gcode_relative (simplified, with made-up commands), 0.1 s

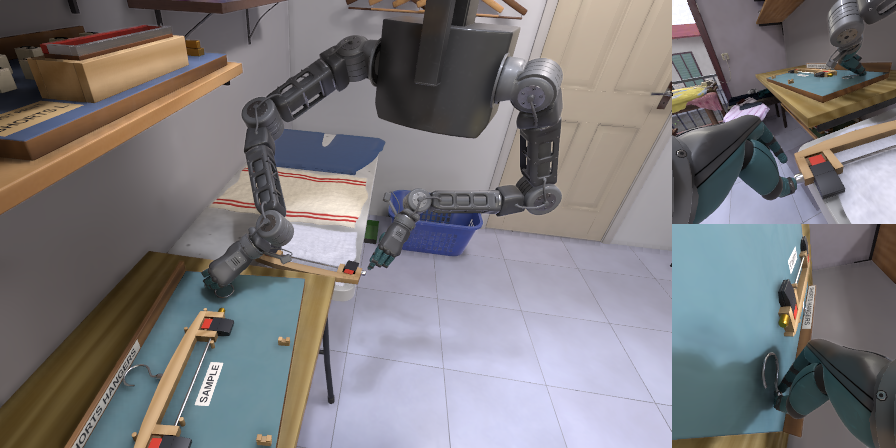R 634 -313 838, 5 -74 -67, 100 9 -2, 1, tips 15 35 124, 16 57 127, 7 45 64, -10 43 56. L 294 -19 793, 22 -39 -90, -96 -27 -11, 13, tips 15 -27 125, 15 -67 126, 7 -43 74, -10 -40 66. Base. Camera 1095 288 1500, -73 -39 -56, -50 87 4

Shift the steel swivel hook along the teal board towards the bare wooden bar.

T1 G91 G1 X0.0 Y0.0 Z0.0 A0.0 B0.0 C0.0 S10.8
T1 M100 (thumb) -0.1 -4.9 0.1
T1 M100 (index) -0.1 6.7 0.1
T1 M100 (middle) 0.1 0.1 2.2
T1 M100 (ring) 0.0 -0.2 1.3
